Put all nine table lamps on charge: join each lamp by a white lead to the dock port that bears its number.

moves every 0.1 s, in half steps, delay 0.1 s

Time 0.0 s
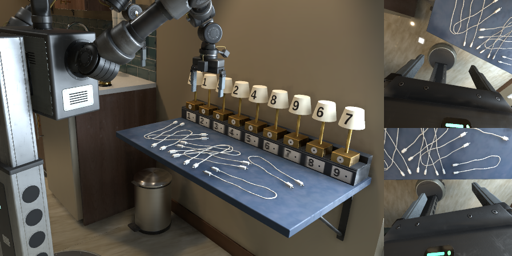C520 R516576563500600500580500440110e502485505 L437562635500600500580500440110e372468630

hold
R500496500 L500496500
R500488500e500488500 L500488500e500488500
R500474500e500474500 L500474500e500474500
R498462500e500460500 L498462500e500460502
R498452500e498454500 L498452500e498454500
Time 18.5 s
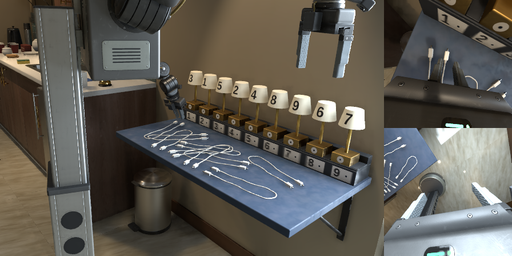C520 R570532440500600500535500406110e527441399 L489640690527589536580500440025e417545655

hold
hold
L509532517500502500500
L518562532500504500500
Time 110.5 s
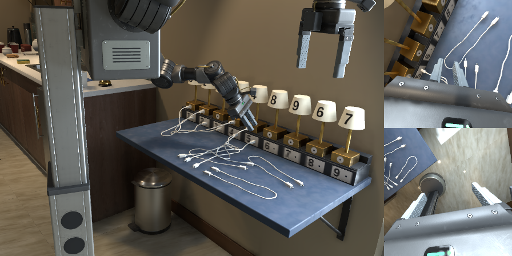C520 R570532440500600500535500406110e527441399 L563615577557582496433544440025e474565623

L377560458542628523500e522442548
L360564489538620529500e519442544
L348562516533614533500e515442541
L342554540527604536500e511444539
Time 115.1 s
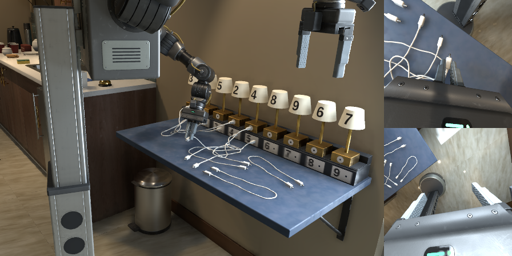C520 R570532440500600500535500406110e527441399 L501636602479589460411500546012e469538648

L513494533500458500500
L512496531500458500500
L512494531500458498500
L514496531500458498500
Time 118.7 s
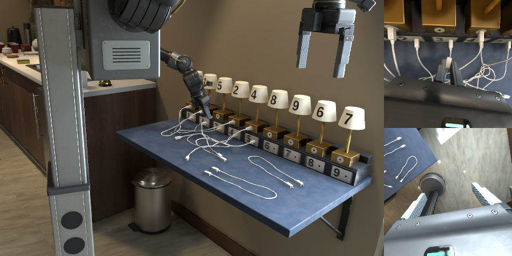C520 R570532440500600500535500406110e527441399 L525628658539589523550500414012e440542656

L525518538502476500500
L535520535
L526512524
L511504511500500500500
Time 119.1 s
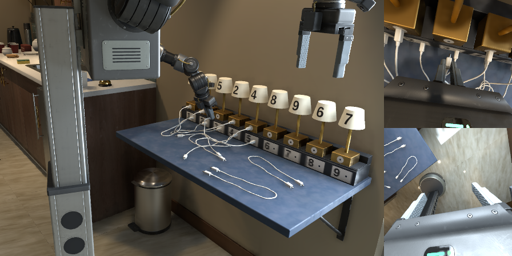C520 R570532440500600500535500406110e527441399 L530631665535589530565500424012e447545653

hold
hold
hold
hold
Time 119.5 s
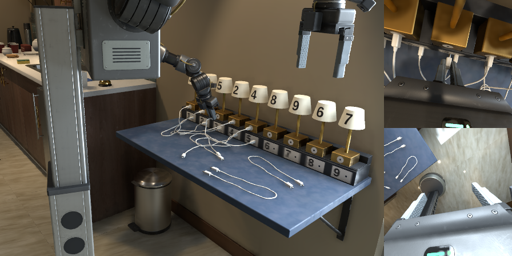C520 R569532440500600500535500406110e527441399 L531632666535589530565500424012e448546652

hold
hold
hold
hold
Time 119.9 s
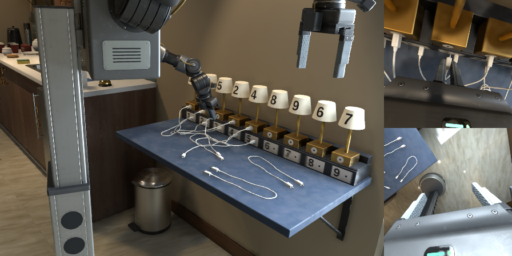C520 R570532440500600500535500406110e527441399 L531632666535589530565500424012e448546652

L500500502
L501498510
L504498520
L508496523
L513498519
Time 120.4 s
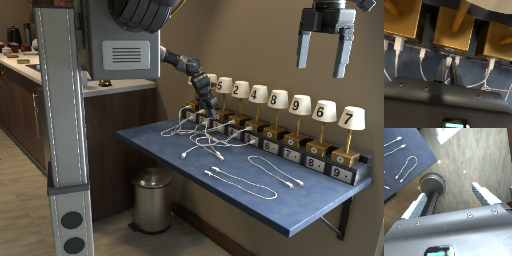C520 R570532440500600500535500406110e527441399 L532631669535589530565500424012e448545653

L515500515
L517500515
L521502516
L523504518
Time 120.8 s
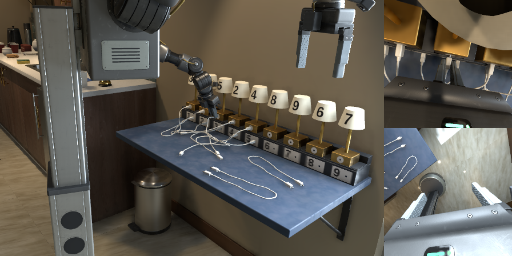C520 R569532440500600500535500406110e527441399 L534631671534589529564500423012e451545652

hold
hold
L513502511
hold
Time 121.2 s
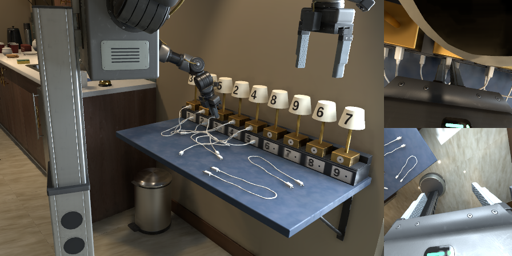C520 R569532439500600500535500406110e527441399 L535631672534590529564501423012e453545651

hold
L506500504
L500500500500500496513
L498500498500500498500
hold
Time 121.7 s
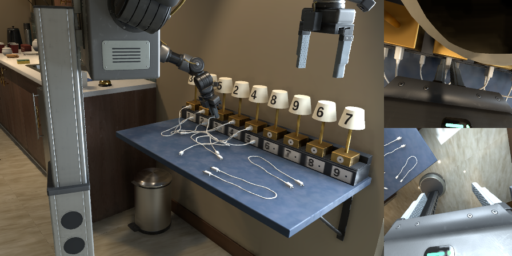C520 R570532440500600500535500406110e527441399 L535631672535589529564500424025e452545652

hold
R498500498 L494494498
L487478491500502498500
L478460478500506498500e468474524
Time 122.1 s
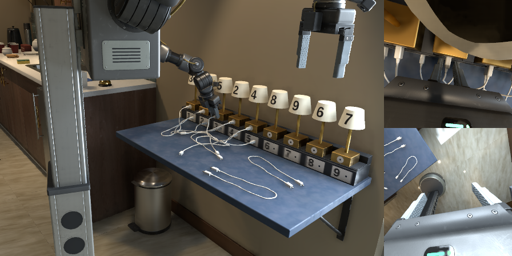C520 R570532440500600500535500406110e527441399 L534631671534589529564500424025e452545652

L466450453502518498500
L455452432502528496500
L447456413502534494500
L447460407502536494500
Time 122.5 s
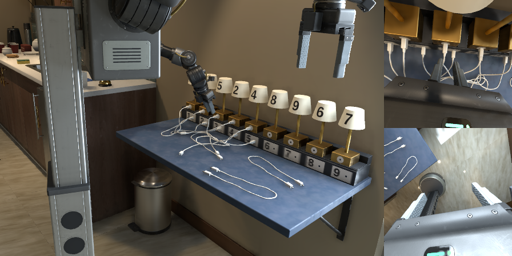C520 R570532440500600500535500406110e527441399 L527622661540588526554500416025e442540657

L448462403502540494500
R500500500 L447464405502540494500
L447464405502540494500
L446464403501540492500
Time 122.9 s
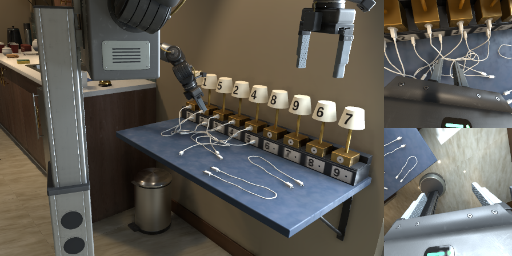C520 R570532440500600500535500406110e527441399 L515613641550585515527500404025e426534661

L447466407501538492500
L449466410501538492500
L456470422500532494500
L465474437498526496500
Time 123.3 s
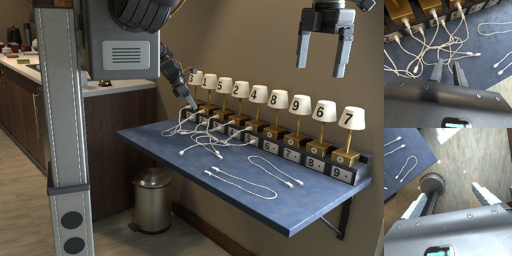C520 R569532440500600500535500406110e527441399 L506607625556583504505501400025e419531662

L481486464498516498500
L493494485
hold
hold
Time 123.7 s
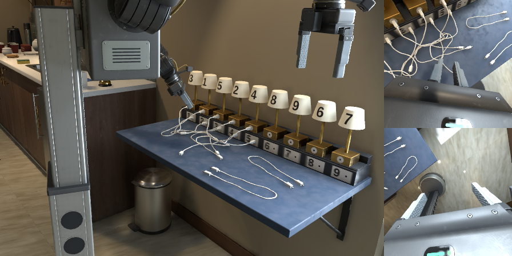C520 R570532440500600500535500406110e527441399 L503604619557582498496500400025e416528662

hold
B500500503
B500500512
B500500524
L498502502 B500500538
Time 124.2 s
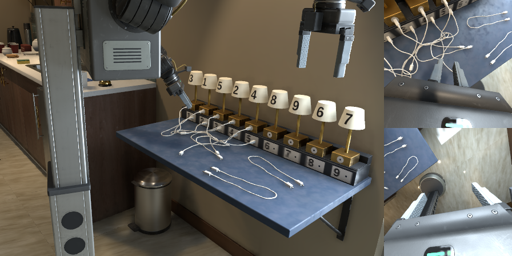C520 R571532442500600500537500407110e528441400 L500604620557582499498500400025e414528662

R500500506 B500500549
B500500559
R500498504 L498500502 B500500568
B500500574
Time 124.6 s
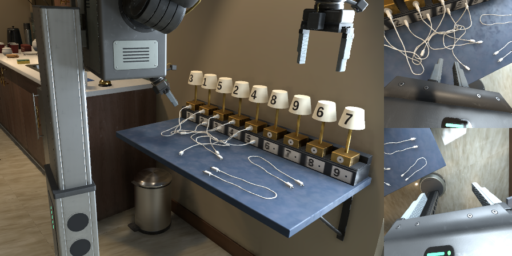C520 R579532464500600500550500414110e541441413 L482605629557582507513500401025e393528658

L498498500 B500500578
R500500500 B500500580
B500500582
B500500578
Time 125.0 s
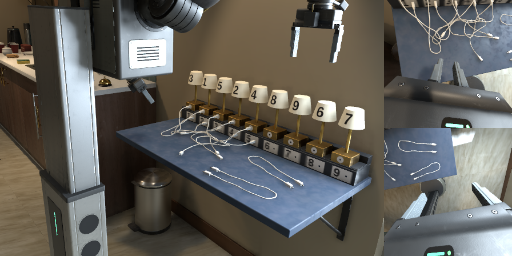C520 R584532498500600500568500427110e559441439 L453604636554582520535500406025e360528645

B500500573
B500500568
B500500558
B500500548
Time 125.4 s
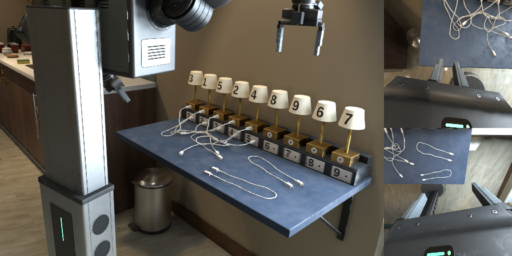C520 R582532529500600500582500443110e570441468 L425604638548582530553500415025e332528626

R500500496 B500500536
L502500498 B500500524
B500500510
R502500496 L504500500
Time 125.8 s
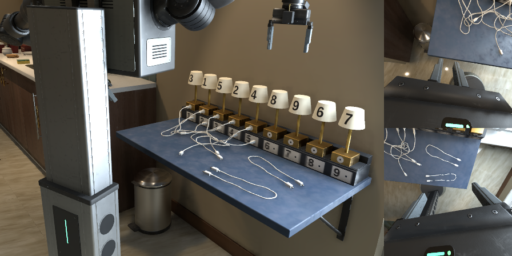C520 R579532543500600500587500451110e573441483 L413604636545582535561500421025e319528614

hold
hold
hold
hold
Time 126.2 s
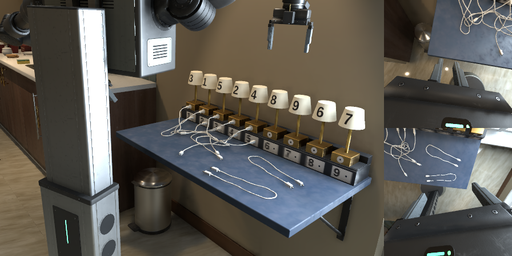C520 R580532542500600500587500451110e573441483 L414604636545582535561500421025e319528613

R498500500500500500460
R500500500500500500460
R500500500500500500460
hold
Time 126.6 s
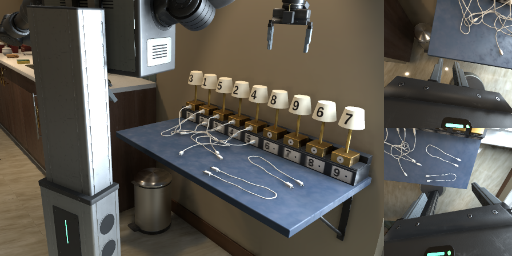C520 R580532543500600500587500451102e573441483 L413604636545582535561500421025e319528614

R500500500500500500460
R500500500500500500460
R500500500500500500460
R500500498500500500474
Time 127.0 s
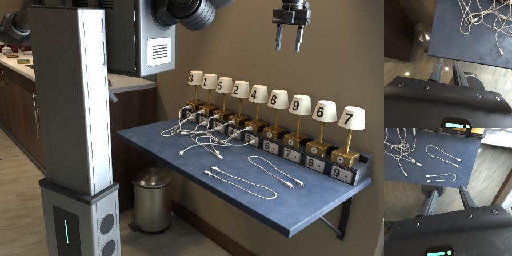C520 R580532543500600500587500451037e573441483 L413604636545582535561500421025e319528614

hold
hold
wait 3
R500502502502500500500
R504508504506498502500
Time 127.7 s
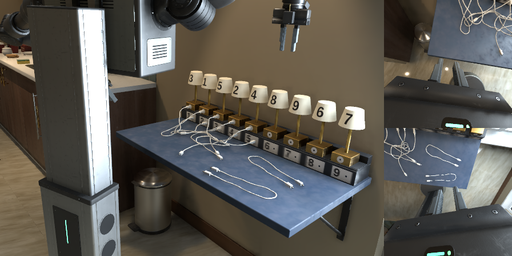C520 R580532542500600500587500451025e573441483 L413604636545582535561500421025e319528614

R505516508510496503500
R507522511514496503500
R509530515518496503500
R509534519524496506500e523542464
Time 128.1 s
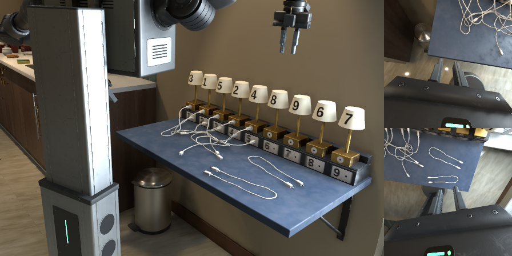C520 R580535544498600506588504453025e576444481 L413604636545582535561500421025e319528614

R508540523528494506500e525550458
R508542529534494507500e528562450
R507544533538498507500e530574446
R509546537542500505500e529586440
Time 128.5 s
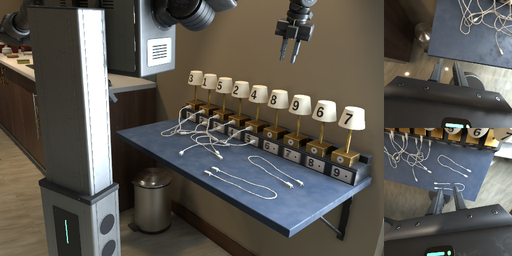C520 R582543549493596526589518458025e582457470 L413604636545582535561500421025e319528614

R509544539544502506500e527598440
R507542541548506504500e521608437
R506538545550512504500e515616435
R507536543550518504500e507624436
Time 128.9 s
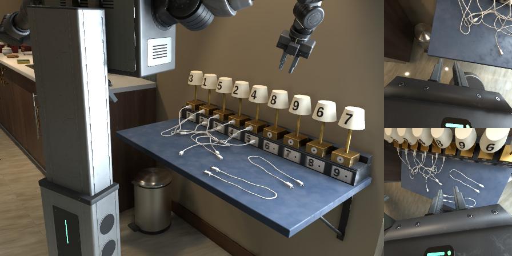C520 R584551556491586550588531463025e586472462 L414604636545582535561500421025e319528614

R509534541552522504500e499636440
R513530537550528504500e489638441
R516528529548534506500e478646446
R518530522544540508500
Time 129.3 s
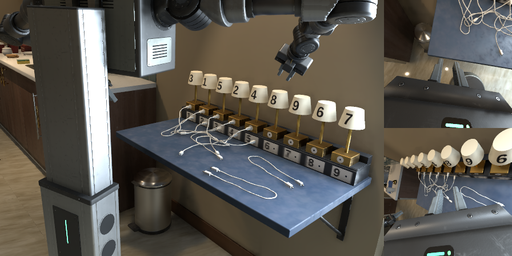C520 R586558564498564577582545464025e586496450 L414604636545582535561500421025e319528614

R519532514541544509500
R520536506537550511500e444654467
R519542493531552513500e434646475
R520550482523556516500e427638484
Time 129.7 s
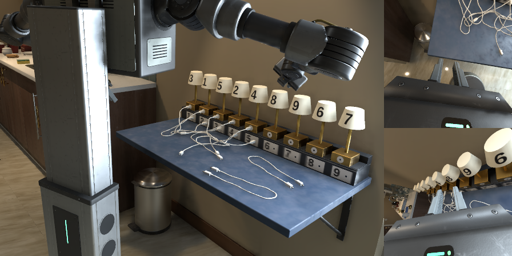C520 R590564567519542589567561457025e578525442 L414604636545582535561500421025e319528614

R527564462513564517500e417634489
R539580439499570516500e414622497
R549596412483572515500e420600502
R553600390467568511500e436572503
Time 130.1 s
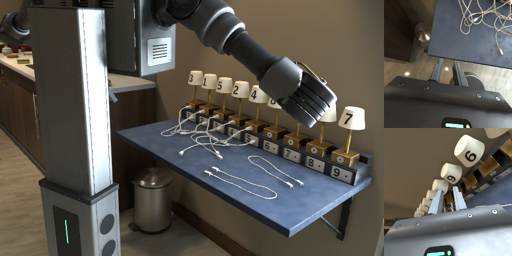C520 R596578558555539574533571438025e559555440 L413604636545582535561500421025e319528614

R548594377457560513500
R538584371451552514500
R527576368449548516500e474526502
R514564373450542518500e480522502
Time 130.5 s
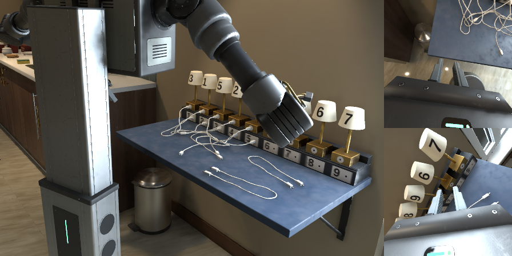C520 R604595538571558540503555416025e554560440 L413604636545582535561500421025e319528614

R503554382454536520500e486514501
R496542395460530521500e498500498
R487534407464526521500e502496498
R484528420470522520500e504496498
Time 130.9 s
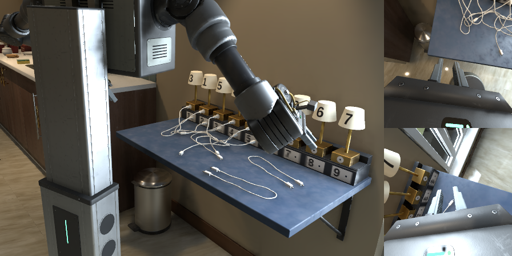C520 R605606515568574502475526407025e549564440 L413604636545582535561500421025e319528614

R483522434474518518500e504498498
R482516448481514515500e502498498
R485510463485510511500e502498498
R490506473489506507500e502498500
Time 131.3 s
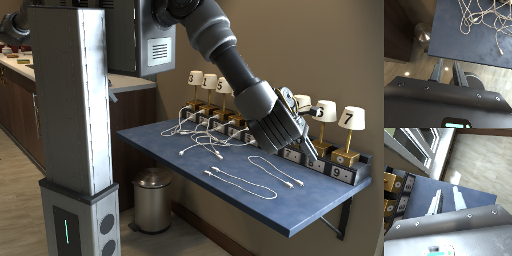C520 R601611501557580481462506408025e549564439 L414604636545582535561500421025e319528614

Re502500502
R500500494498502502500
hold
R500500500
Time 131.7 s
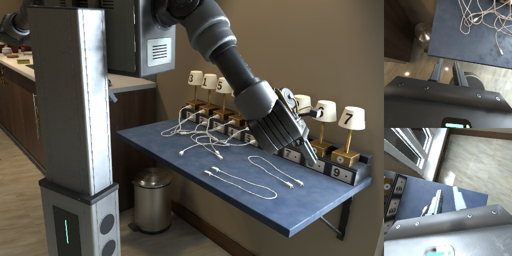C520 R599612498553581476459500409025e549564439 L414604636545582535561500421025e319529614

hold
R500502502
R503510518502508502500
R503524540502518504500
R503536562504528506500
